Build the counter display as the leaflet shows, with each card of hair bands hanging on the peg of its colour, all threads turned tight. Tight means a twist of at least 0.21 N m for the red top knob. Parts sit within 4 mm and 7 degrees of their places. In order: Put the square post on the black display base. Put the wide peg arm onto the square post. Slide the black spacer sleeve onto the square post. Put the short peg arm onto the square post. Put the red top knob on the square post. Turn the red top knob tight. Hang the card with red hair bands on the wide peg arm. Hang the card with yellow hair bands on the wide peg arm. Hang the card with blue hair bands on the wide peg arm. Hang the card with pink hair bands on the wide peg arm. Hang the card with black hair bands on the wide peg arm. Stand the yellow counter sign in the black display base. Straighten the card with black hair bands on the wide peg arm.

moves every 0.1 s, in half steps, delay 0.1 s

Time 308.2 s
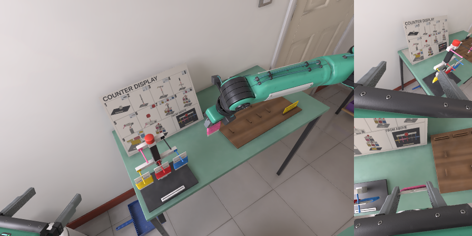C547 R519632362480592535587500549055e620582364 L414602294509540591599510486110e420658194

R430466387500498500500
R431466388
R429468389
R424472392e375472470
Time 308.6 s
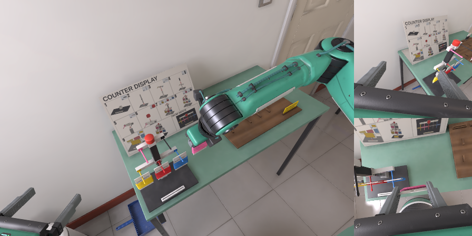C547 R503625338480592535587499550055e595575363 L414602293509540591599510486110e420658194

R419480396e376476461
R413488403e379484453
R415496426e396494454
R422504453499498503500e419504459
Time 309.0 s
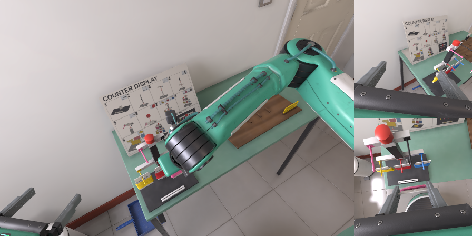C547 R485620316481592535587499550055e568570355 L414602293509540591599510486110e420658194

R433506492
R448504525
R464502538
R480500533
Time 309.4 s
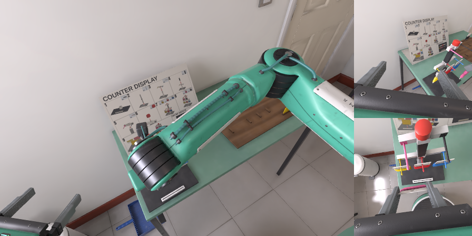C547 R470621312480592535586500550055e556571349 L414602293509540591599510486110e420658194

R492498521
hold
hold
hold
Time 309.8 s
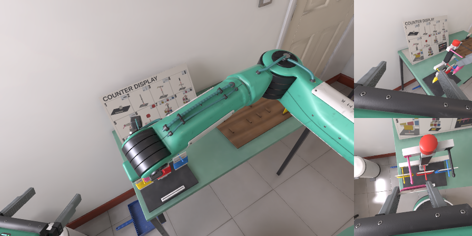C547 R466622317480592535586500551055e556572349 L414602293509540591599510486110e420658194

hold
hold
R504498500
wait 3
R499498507501500497500
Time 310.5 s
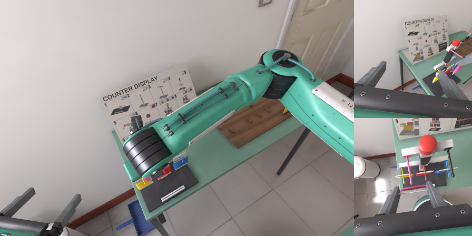C547 R467622317480592535586500551055e556572349 L414602294509540591599510486110e420658194

R494498516
R493498518
R491498519
R490498522
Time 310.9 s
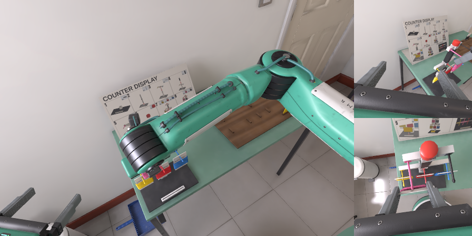C547 R465622320481592535586499551055e556572349 L414602293509540591599510486110e420658194

R488498523
R490498522
R492500517
R496500511
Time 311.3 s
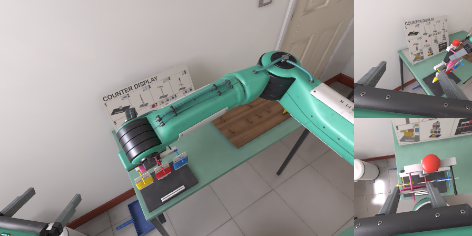C547 R462622325481592535586499551055e556573349 L414602294509540591599510486110e420658194

hold
hold
hold
R504498498500500500511
